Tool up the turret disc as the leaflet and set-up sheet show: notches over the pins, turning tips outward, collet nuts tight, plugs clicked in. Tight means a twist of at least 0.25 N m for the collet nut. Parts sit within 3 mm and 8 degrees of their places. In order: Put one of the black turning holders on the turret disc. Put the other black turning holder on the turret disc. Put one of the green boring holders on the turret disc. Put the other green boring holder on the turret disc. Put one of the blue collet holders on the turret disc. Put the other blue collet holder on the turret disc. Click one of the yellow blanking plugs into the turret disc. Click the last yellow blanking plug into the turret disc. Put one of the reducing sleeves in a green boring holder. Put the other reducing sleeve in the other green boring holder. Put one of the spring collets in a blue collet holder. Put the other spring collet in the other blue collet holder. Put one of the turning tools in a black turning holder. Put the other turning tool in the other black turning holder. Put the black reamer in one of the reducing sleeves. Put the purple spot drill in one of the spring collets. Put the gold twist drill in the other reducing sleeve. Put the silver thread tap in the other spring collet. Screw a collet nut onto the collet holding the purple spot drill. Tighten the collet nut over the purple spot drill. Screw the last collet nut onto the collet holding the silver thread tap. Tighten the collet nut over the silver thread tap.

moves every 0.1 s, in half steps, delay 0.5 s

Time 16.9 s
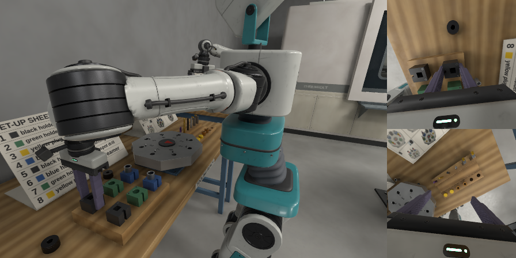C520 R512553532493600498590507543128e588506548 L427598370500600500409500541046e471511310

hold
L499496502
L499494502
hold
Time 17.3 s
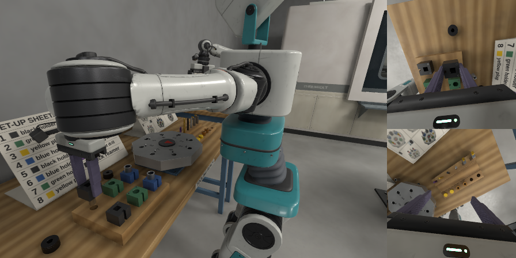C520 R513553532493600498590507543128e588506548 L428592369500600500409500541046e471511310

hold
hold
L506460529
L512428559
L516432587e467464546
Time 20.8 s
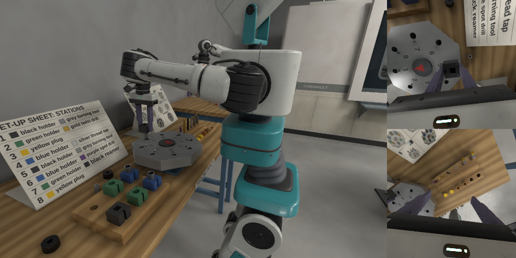C520 R513553532493600498590507543128e589506548 L445583474500600500409500541046e460507401

hold
hold
hold
hold
L500516500
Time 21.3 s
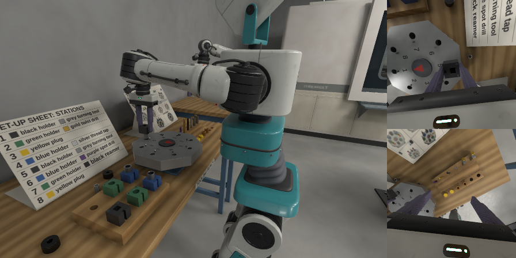C520 R513553532493600498590507543128e589506548 L445586474500600501409500542046e460508401

L500532500
L501532498
L500520500500500500514
hold
L501500498
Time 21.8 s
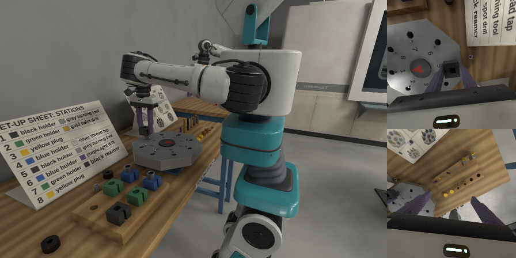C520 R513553532493600498590507543128e589506548 L445587474500600501409499541046e460509401

hold
hold
hold
hold
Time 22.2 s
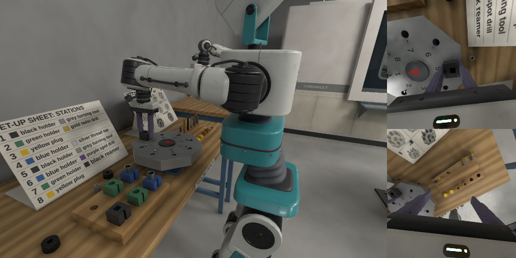C520 R513553532493600498590507543128e589506548 L445593474500600500409500541046e460512401

hold
hold
L502458487500492500504
L501420470500482500500e486444460
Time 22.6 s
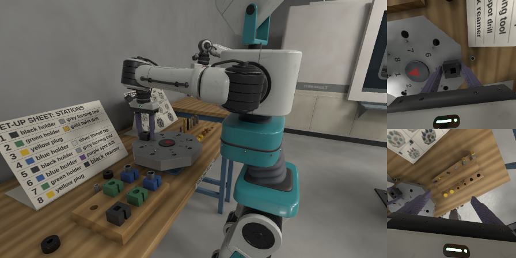C520 R513553532493600498590507543128e589506548 L445593474500600501409500541060e460512401

L501436434500470500500e474444430
L503480402499460497500
L501504385499456497500
L502512384500456500500
L504516385498456499500
L503516386499456497500
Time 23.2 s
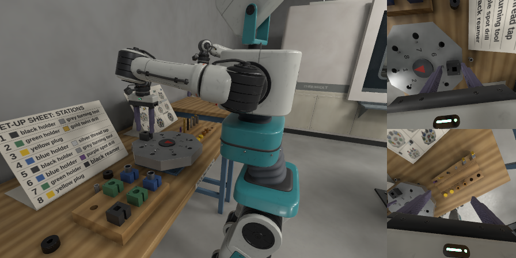C520 R513553532493600498590508543128e589506548 L446582467499600501404499529064e457503392

L503516386499456497500e503494395
L502514384499456497500
L504514385499456497500
L504514385498454499500
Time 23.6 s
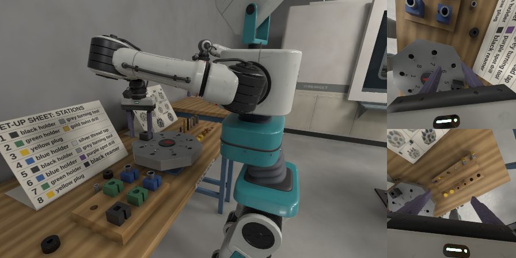C520 R513553532493600498590508543128e589506548 L447583445499600501400499501064e452500373

L504516385496454498500
L503514386498456499500
L501514385498458499500
L501514385498456499500e564524402
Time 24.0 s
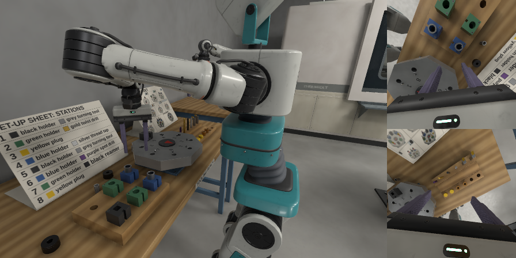C520 R513553532493600498590508543128e589506548 L447586420500600502405500468064e453500349

L503516386498456499500e572528408
L504516389498458499500
L504522389498460499500
L503526400498464499500
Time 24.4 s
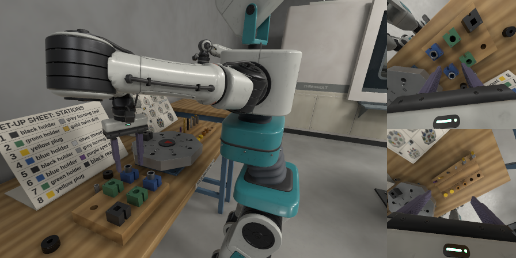C520 R513553532493600498590508543128e589506548 L448589395499600502422500438064e461503325

L502518439498478499500
hold
hold
L497500501
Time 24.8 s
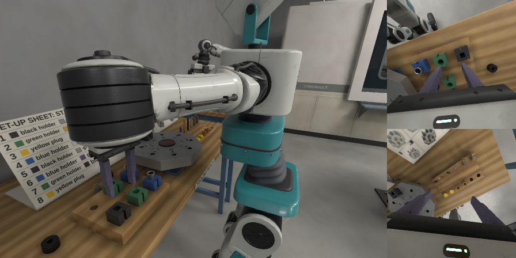C520 R513553532493600498590508543128e589506548 L450593367499600502449501414064e483513300

L498504499
L500520500498500499500
L502536501
L502540501
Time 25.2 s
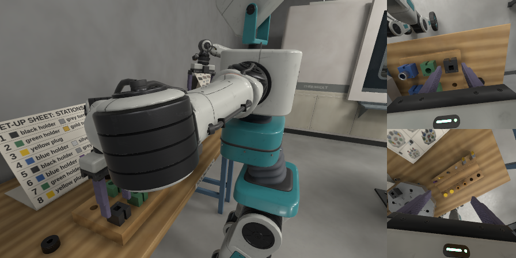C520 R513553532493600498590507543128e589506548 L450596359500600501458501409064e490516296

L500530500
L499516502
hold
hold
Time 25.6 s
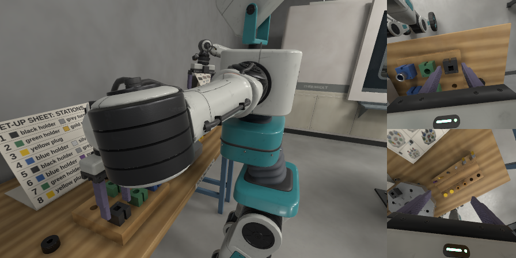C520 R513553532493600498590507543128e589506548 L450599359500600500458500409064e489516296

L500500500500498500460
L500500500500498500460
L500500500500500500460
hold
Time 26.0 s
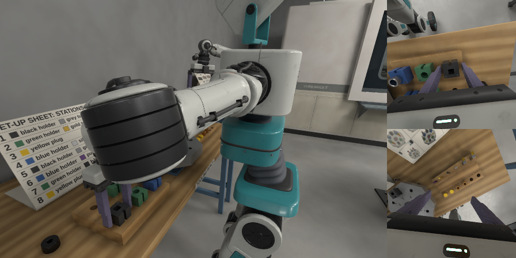C520 R513553532493600498590507543128e589506548 L450604359500600500458500409064e487516297

hold
L501500498500500500460
L501500498500500500490
L500500500500500500490
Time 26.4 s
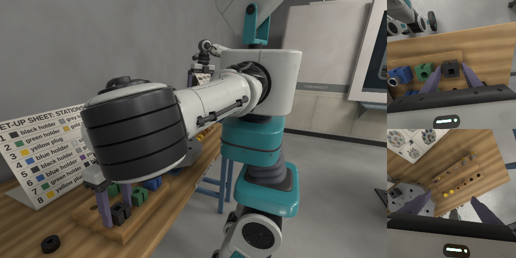C520 R513553532493600498590507543128e589506548 L450604359500600500459500409064e487516297

L500500500500500500490
hold
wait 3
L500452500
L500412500
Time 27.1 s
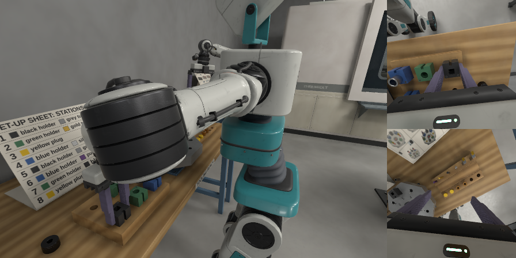C520 R513553532493600498590507543128e589506548 L450604359500600500459500409046e487516297

L500430500
L502474501
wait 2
L509454518500536500500
L520416538500574500500
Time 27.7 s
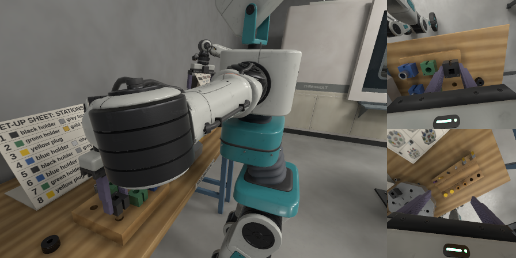C520 R513553532493600498590507543128e589506548 L450593359500600500459500409046e489516296

L534420563499590502500
L547446582500594500500
L553470594500594500500
L555486599500594500500e428454572
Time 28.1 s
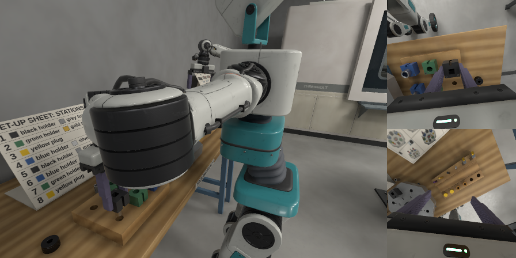C520 R513553532493600498590507543128e589506548 L451589361500600500449500414046e489516296

L557498600501594498500e427454587
L557502600501594498500e430458600
L557504598501594498500e436468607
L557504598501594498500e444474617
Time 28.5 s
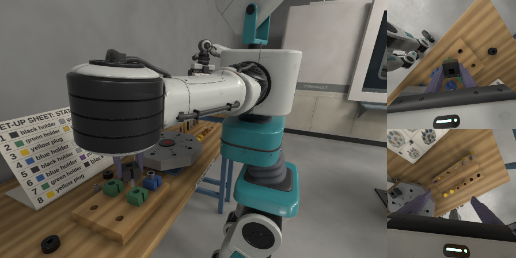C520 R513553532493600498590507543128e589506548 L460577377499600499406499467046e477509304

L557504600501594498500e453480626
L556504602503592499500e465488630
L556506602503592499500e477492631
L554506601503594499500e489500630
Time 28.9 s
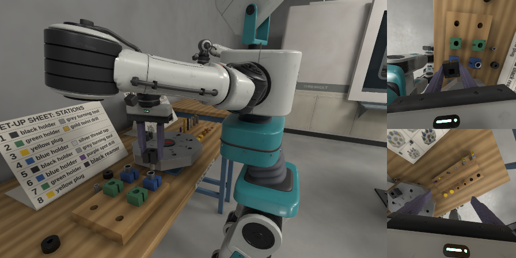C520 R513552532493600498590507543128e588506548 L470577396500600499404500529046e465501320

L555504599501594498500e500506626
L555506599503592499500e510512622
L553512598503588499500e518516615
L548516589502576501500
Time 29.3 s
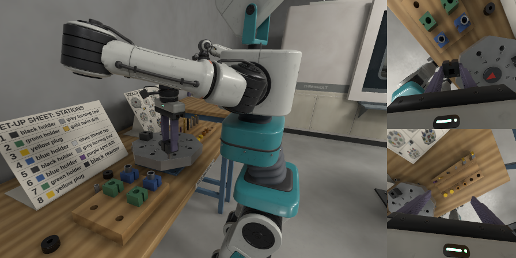C520 R513553532493600498590507543128e588506548 L484579421500600499454501589046e453497355

L529510556502544501500
L508500520503514499500
L499496502503502499500
hold
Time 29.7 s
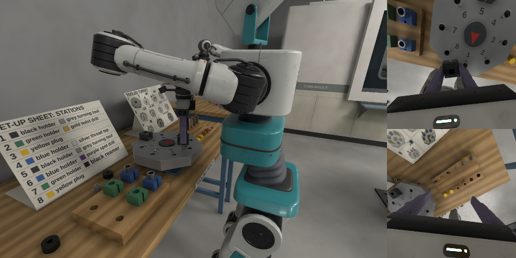C520 R513553532493600498590507543128e588506548 L496582442500600499523501597046e454499382

hold
L499502502
L497508501
L499512502
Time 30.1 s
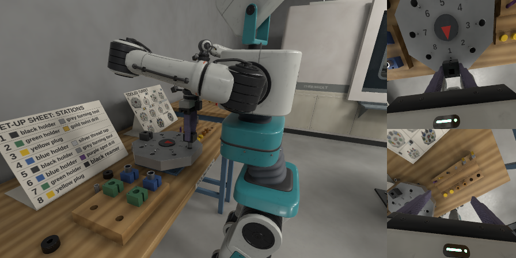C520 R513553532493600498590507543128e588506548 L500583449500600500542500591046e456501390

L499510502
hold
hold
hold
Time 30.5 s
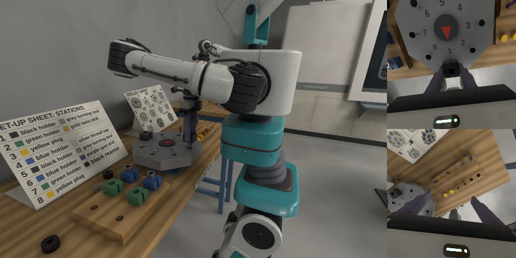C520 R513553532493600498590507543128e589506548 L499584449500600500542500591046e456502390

L500516500
L500534500
L500530500
L500520500502498501514
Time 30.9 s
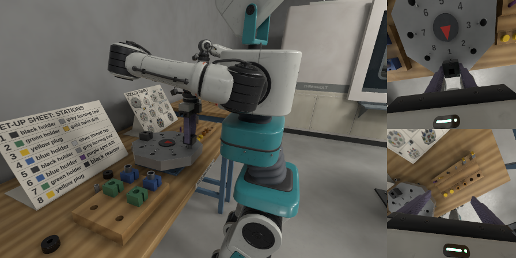C520 R513553532493600498590507543128e589506548 L499586450500600500542500591046e456503390

hold
L500500500500500500500
hold
hold
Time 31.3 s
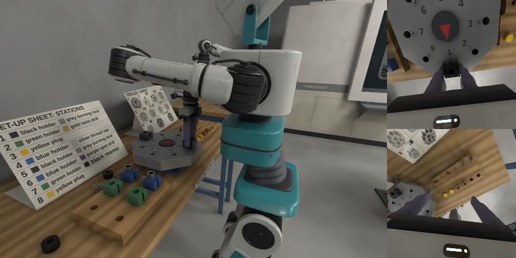C520 R513553532493600498590507543128e589506548 L499592450500600500542500591046e456506391

hold
hold
hold
L500448500500488500504
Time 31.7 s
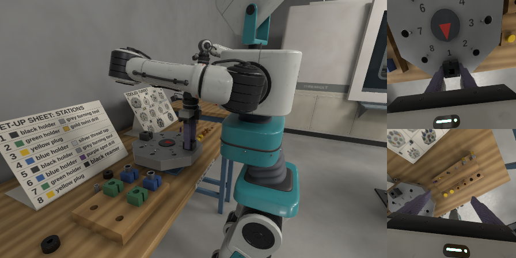C520 R513553532493600498590507543128e589506548 L499593450500600500541500591056e456506391

L494402495500474500500
L470416470500462500500
L441458443500450500500e481470414
L421492425500444500500e478490392
L413512417498444499500e483504383
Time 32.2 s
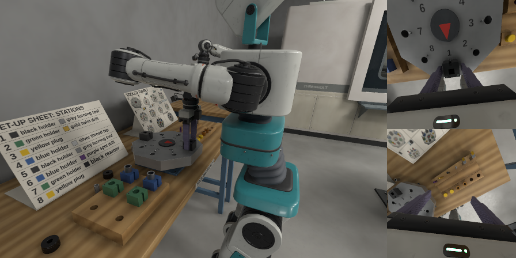C520 R513553532493600498590507543128e589506548 L499592450500600500540500592064e456506391

L412522414498444499500e491512383
L412522416498444499500e500518387
L412522416500444500500e510518390
L412522416499446502500
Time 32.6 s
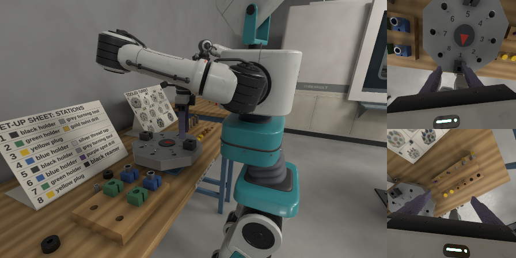C520 R513553532493600498590508543128e589506548 L488577439499600501504499600064e453497373

L412520416497446501500
L412522416498444499500
L410522415499444502500
L412524416499446502500
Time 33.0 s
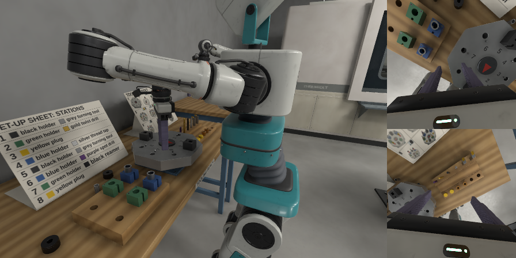C520 R513553532493600498590508543128e589506548 L469582420500600501462499592064e453501347

L420536426499448502500e523514456
L434548438497454501500
L462534464499472502500
hold
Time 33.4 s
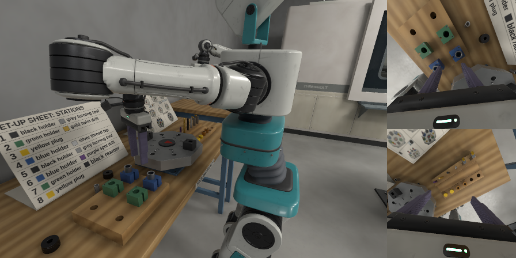C520 R513553532493600498590508543128e589506548 L449587401500600501427500568064e459506327

hold
hold
hold
hold
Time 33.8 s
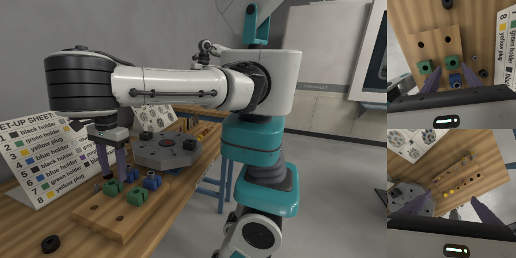C520 R513553532493600498590507543128e589506548 L436595388500600500409500541064e463510320

L501500503
hold
hold
hold
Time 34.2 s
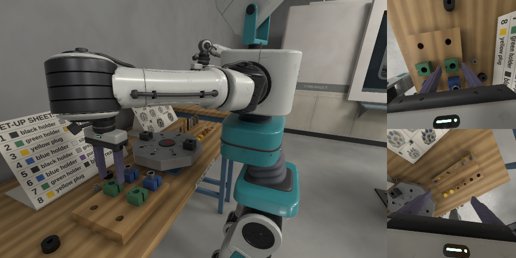C520 R513553532493600498590507543128e589506548 L436595388499600500409499541064e463509320

L500524500501500498500
L499546497
L499546497
L500532500
L500516500500500500500
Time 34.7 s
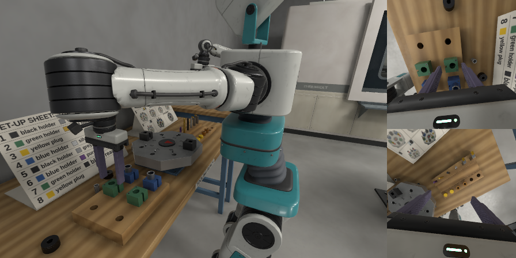C520 R513553532493600498590507543128e589506548 L436595388499600500409499541064e463509320

hold
L500500500
L500500500500500500460
L500500500500500500460
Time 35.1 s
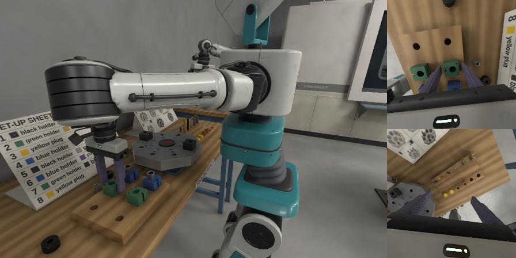C520 R513553532493600498590507543128e589506548 L436604388500600500409500541064e462512322

L500500500500500500460
hold
L500500500500500500460
L500500500500500500490
L500500500500500500490
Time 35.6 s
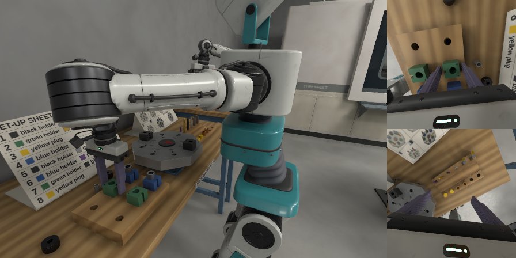C520 R513553532493600498590507543128e589506548 L436604388500600500409500541064e462513322

L500500500500500500490
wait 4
L500452500
L500412500
L500428500
L502470501
L499494502
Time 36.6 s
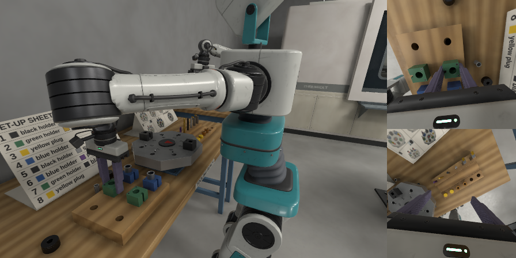C520 R513553532493600498590507543128e589506548 L436604388500600500409500541046e462513322

hold
hold
hold
L500446500500526500500e505476498
